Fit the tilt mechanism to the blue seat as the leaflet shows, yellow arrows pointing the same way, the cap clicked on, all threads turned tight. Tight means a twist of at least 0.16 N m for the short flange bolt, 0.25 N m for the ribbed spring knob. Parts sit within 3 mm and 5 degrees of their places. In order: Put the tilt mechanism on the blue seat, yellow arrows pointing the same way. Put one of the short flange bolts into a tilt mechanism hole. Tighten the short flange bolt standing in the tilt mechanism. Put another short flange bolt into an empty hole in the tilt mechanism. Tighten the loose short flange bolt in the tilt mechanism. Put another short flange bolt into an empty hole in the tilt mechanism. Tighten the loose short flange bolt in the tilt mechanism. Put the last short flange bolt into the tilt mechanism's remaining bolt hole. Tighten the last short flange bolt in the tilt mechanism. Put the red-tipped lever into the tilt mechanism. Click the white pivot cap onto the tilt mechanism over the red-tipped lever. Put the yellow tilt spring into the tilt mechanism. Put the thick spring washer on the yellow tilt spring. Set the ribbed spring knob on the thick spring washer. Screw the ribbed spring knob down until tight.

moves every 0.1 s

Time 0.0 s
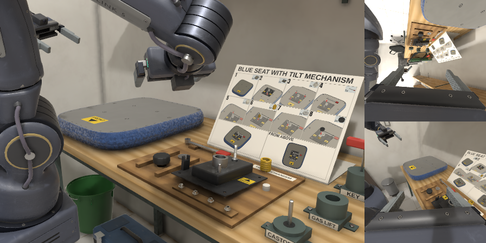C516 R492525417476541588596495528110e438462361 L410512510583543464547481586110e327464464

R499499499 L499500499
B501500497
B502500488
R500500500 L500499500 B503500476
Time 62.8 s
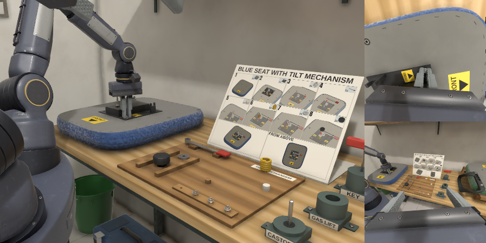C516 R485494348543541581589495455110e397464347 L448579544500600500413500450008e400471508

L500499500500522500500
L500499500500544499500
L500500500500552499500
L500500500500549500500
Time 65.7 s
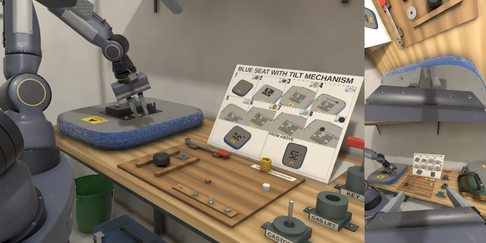C516 R485494348543541581589495455110e397464347 L467569512529593522412535469022e391464494

L519501466493478484500
L519502467491478485500
L522505459486475487500
L526507449481472488500e529506516
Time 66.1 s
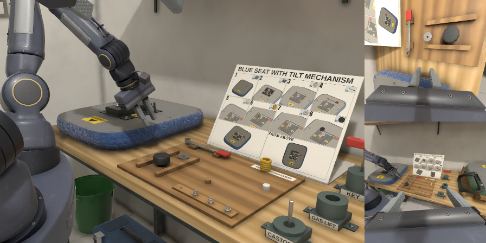C516 R485494348543541581589495455110e397464347 L476571495541589519437543435022e395464496

L528508444478470490500
L529509442476470492500
L529510442476470495500
L527511443476470498500
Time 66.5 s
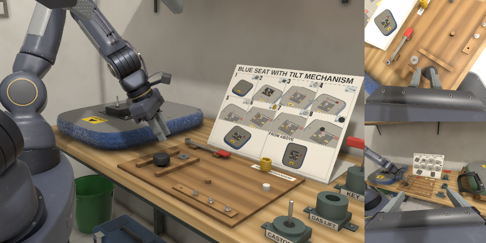C516 R485494348543541581589495455110e397464347 L489575469543590507477519404022e415469501

L526512443477469506500
L523513445480468515500
L523514443484468521500
L521514445490470523500e563534476
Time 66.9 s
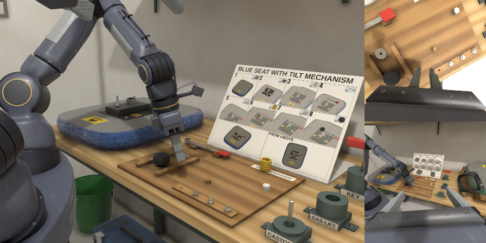C516 R486494348543541581589495455110e397464347 L499581445520598499523494403022e441478495

L519513448495471520500e556533468
L517511455499474515500
L514508467500480508500
L510506478500487503500
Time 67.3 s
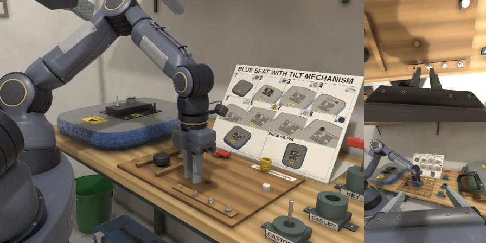C516 R486494348543541581589495455110e397464347 L506586427500600500556500417022e460490481

L506502489500493500500
hold
hold
hold
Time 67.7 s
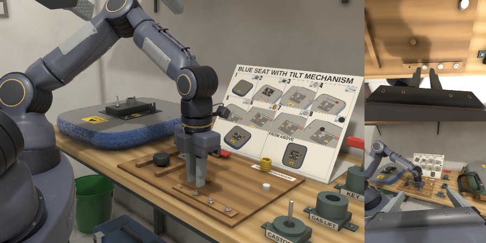C516 R486494348543541581589495455110e397464347 L507586425500600500559500419022e462491477

L499500501
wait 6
L499499501
hold
hold
L499499501
hold
hold
L498506501
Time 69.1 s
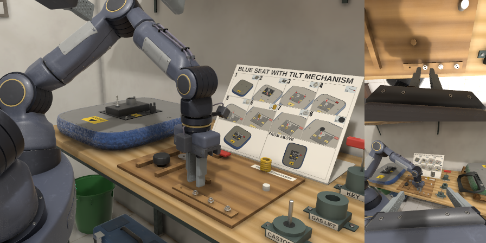C516 R486494348543541581589495455110e397464347 L507586425500600500559500419022e462491478

L498512501
L499512501
L499510500
L499505500
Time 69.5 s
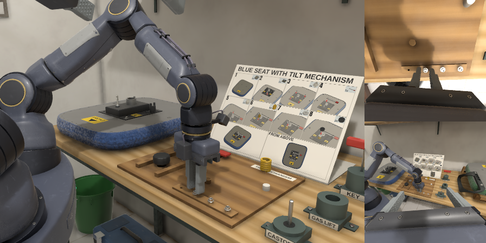C516 R486494348543541581589495455110e397464347 L507591426500600500559500419022e463493477

hold
hold
L499499501500499500478
hold
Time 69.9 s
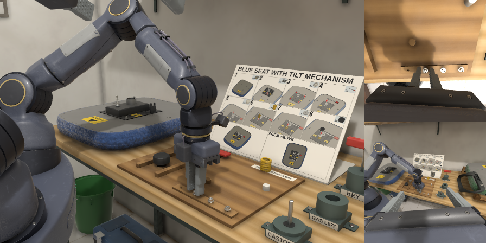C516 R486494348543541581589495455110e397464347 L507592426500600500560500420022e463493477

hold
hold
hold
hold
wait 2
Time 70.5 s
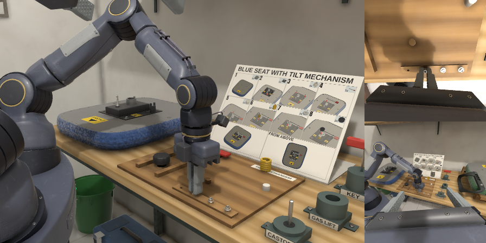C516 R486494348543541581589495455110e397464347 L507591426500600500560500420007e463493477

L498492501
L498484504499499500500
L494478516499494498500
L489476530499488497500e475479524
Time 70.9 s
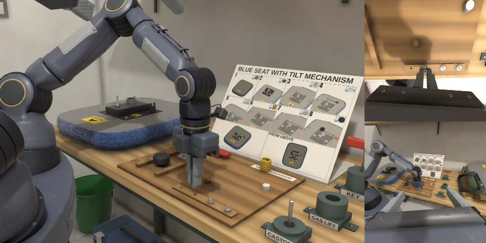C516 R486494348543541581589495455110e397464347 L506586428501600499563499422007e460489480

L484476544498486495500e465475533
L482479553498486492500e455472535
L483483555497482485500
L485485554496476479500
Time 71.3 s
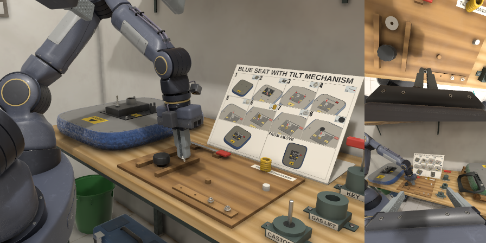C516 R486494348543541581589495455110e397464347 L500577449516599498578486439007e440477494

L486485555496473478500
L484485559496474480500
L480486562497475486500
L478487562497477493500
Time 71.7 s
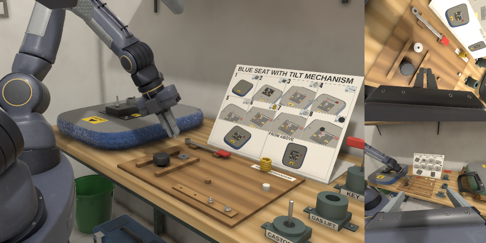C516 R485494348543541581589495455110e397464347 L493571475543590504587459474007e414466496

L479488562497478497500
L478489562497478499500
L478488561497478499500
L477487563497477499500
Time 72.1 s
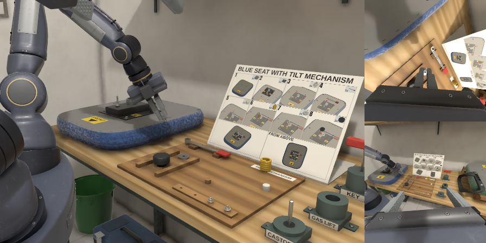C516 R485494348543541581589495455110e397464347 L485567498543589512590456502007e398464496

L477488562497478499500
L477488563497478499500
L477488562497477498500
L477488561497477498500
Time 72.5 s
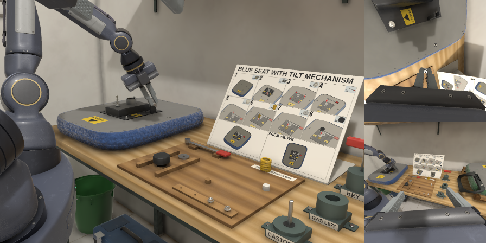C516 R485494348543541581589495455110e397464347 L475562525540589521583455534007e391463494

L477489562497478498500
L477489561497478498500
L476491561496477500500
L475494560493476502500
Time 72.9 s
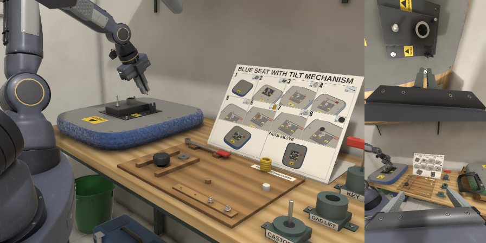C516 R485494348543541581589495455110e397464347 L466557552534590529565456562007e393464496

L475499558488474507500
L475505555483473510500e533521537
L475513553480474511500
L476519550481475510500
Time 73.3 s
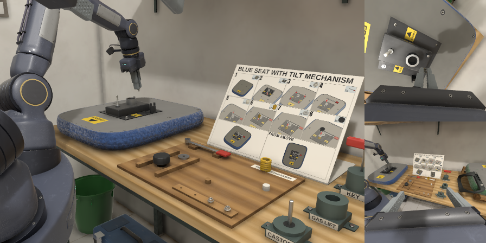C516 R485494348543541581589495455110e397464347 L454559580510598515535482592007e407473511

L481525542486478507500
L485527534491482505500
L490524524495487503500
L494517513499492501500
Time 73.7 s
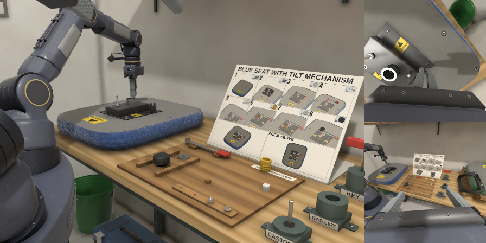C516 R485494349543541581589495455110e397464347 L447570595499600499509501600007e417490527

L497507505501496500500
hold
hold
hold
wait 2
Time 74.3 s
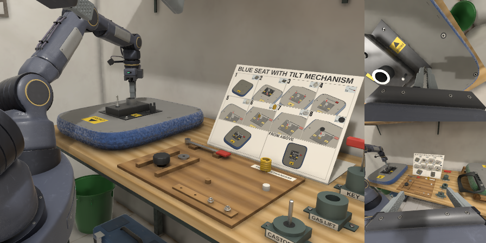C516 R485494348543541581589495455110e397464347 L447572597499600500505500600007e418492528

L500498498
hold
hold
L500499499
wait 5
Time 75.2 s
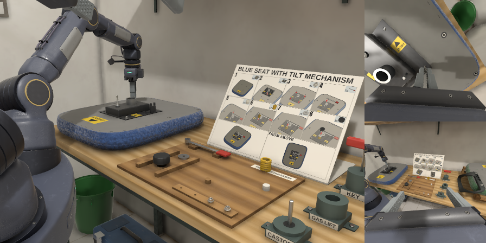C516 R485494348543541581589495455110e397464347 L447572596499600500505500600007e418491527

L499505499500500499500
L499510499
L499510499
L500508499
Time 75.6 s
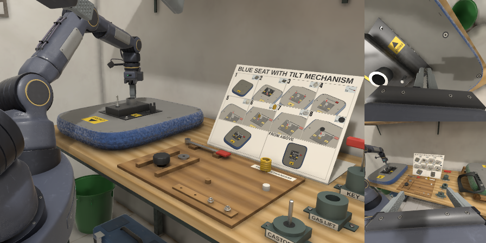C516 R485494349543541581589495455110e397464347 L447576596500600500505500600007e418492528

L500506499
L499505500500504500500
L499503499501523500500
L499503500500544500500
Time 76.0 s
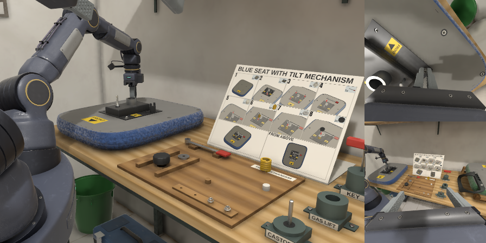C516 R485494348543541581589495455110e397464347 L447577596501600500511500599007e418492528

L499503500500555500500
L499503500500556500500
L499503500500556501500e490504506
L499503500500557501500
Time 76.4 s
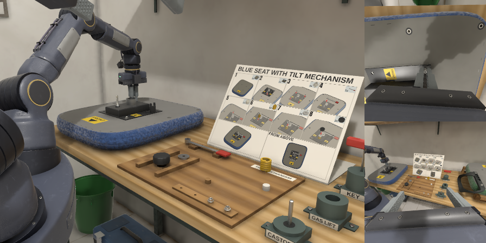C516 R485494348543541581589495455110e397464347 L447577597500600500585500553007e414493530

L499503500500556500500
L500503499500556500500
L500503499500557500500
L500503499500556500500
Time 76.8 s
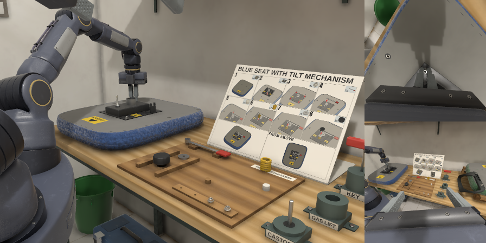C516 R485494348543541581589495455110e397464347 L448577597501600500596499473007e411494532

L499503499500557500500
L499503499500556500500
L499503499500556501500
L499502499500556501500
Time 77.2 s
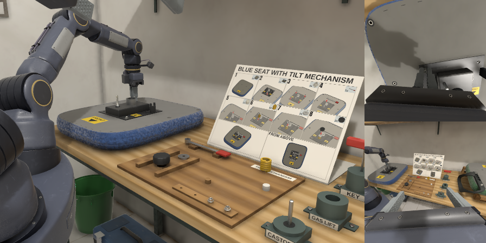C516 R485494348543541581589495455110e397464347 L448577596501600500553500415007e408496533

L499502499500555500500e490505505
L499502499500556500500
L499502499500556500500
L499502499500557500500
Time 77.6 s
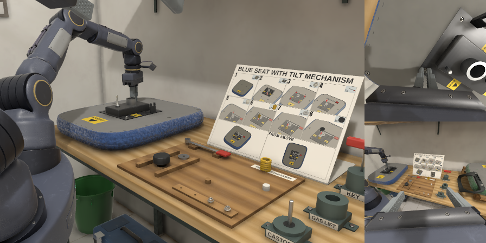C516 R485494348543541581589495455110e397464347 L448577596500600500463500407007e404497535

L499502499500555500500
L498502499500555500500
L498501499500556500500
L498501499501551500500
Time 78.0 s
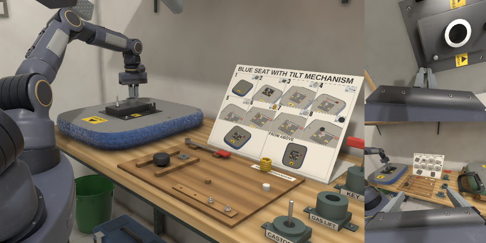C516 R485494348543541581589495455110e397464347 L448577596500600500411500454007e402499536

L499501499500534500500e494504502
L499501499500513500500
hold
hold
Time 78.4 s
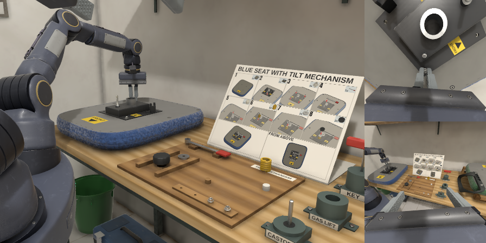C516 R485494348543541581589495455110e397464347 L447577596500600500400500492007e400499536

L499501499500500500510
L499501499500500500507
hold
hold
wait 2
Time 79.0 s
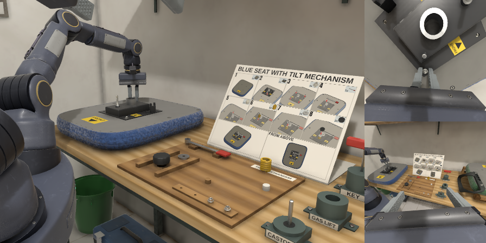C516 R485494349543541581589495455110e397464347 L447578596500600500400500492014e400499537

L499499500500488500500
L499498500500465500500
L500498500500449500500
L500498500500445500500
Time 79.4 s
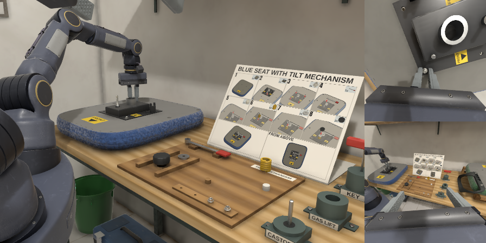C516 R485494348543541581589495455110e397464347 L447578596500600500413500450014e402498536

L499498500500444500500
L500498500500444500500e504498498
L500499499500444500500
L499500499500443500500
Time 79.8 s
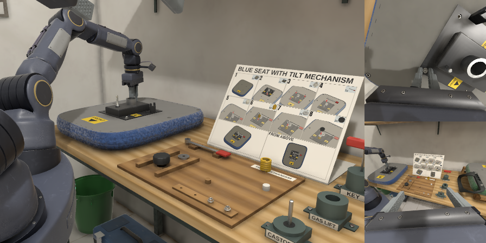C516 R485494348543541581589495455110e397464347 L447577596500600500469500405014e404497535

L500499499500444500500
L500499499500443500500
L499499499500444500500
L499499499500443500500
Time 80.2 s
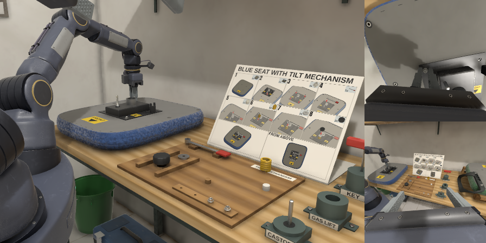C516 R485494348543541581589495455110e397464347 L447578596500600500558500419014e408495533

L499499499500444500500
L500499500500445500500
L500499499500444500500
L499499499500444500500e505498498
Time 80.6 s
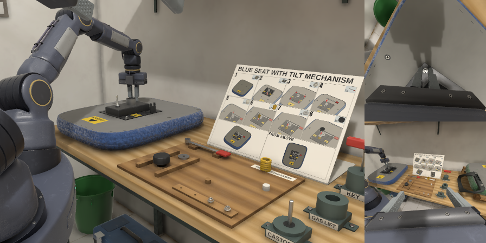C516 R485494348543541581589495455110e397464347 L447578596500600500599500490014e412494531

L499498499500444500500
L499499500500444500500
L500499500500445500500
L500499499500444500500
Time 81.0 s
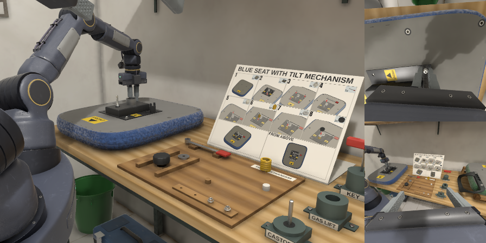C516 R485494348543541581589495455110e397464347 L447577596500600500575500566014e415493530

L500499499501443500500
L500499499501445500500
L499499499500444500486
L499500499500445499500
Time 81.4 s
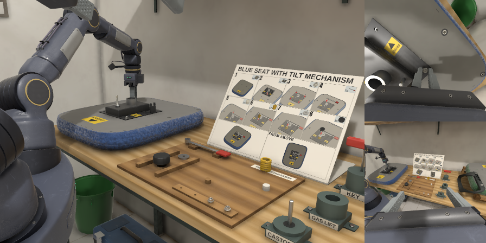C516 R485494348543541581589495455110e397464347 L447577596500600500511500599014e419493528

L500499499500456500500
L499499499500479500500e500501500
L499499499500507500500
L499499500500534500500
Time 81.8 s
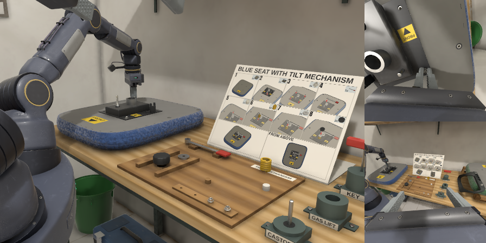C516 R485494348543541581589495455110e397464347 L447578596500600500464500593008e420493528

L499499499500550500500
L500499499500556500500
L500499499500556500500
L500499499500555499500
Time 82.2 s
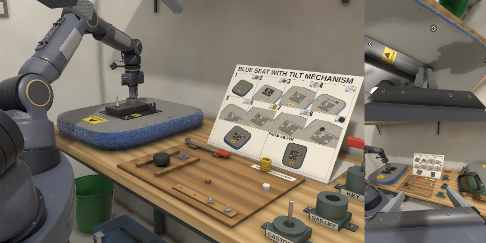C516 R485494349543541581589495455110e397464347 L447578596500600500545500589008e416493529

L499499499500555500500
L499499499500556500500
L499499499500556500500
L499499499500556500500e489502505
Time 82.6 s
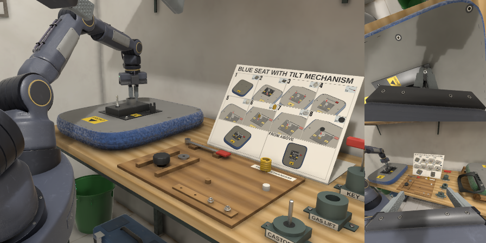C516 R485494349543541581589495455110e397464347 L447578596500600500596500527008e413494530

L499499498500556500500
L499499498500556500500
L499499498500557500500
L499499499500555500500
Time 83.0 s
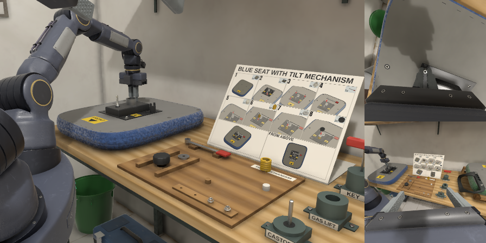C516 R485494349543541581589495455110e397464347 L448578596500600500584500446008e409494532

L499499499500556500500
L498499499500557500500
L498499499500557500500
L498499499500555501500e491505504
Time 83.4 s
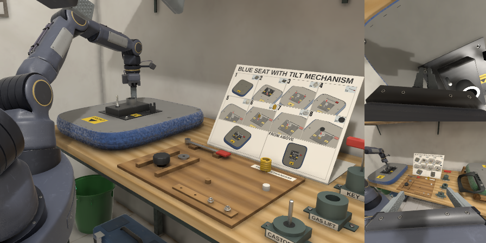C516 R485494348543541581589495455110e397464347 L448578596501600500527500404008e406496534

L498499499500556501500
L498499499500555500500
L498499499500555500500
L498499500500556500500
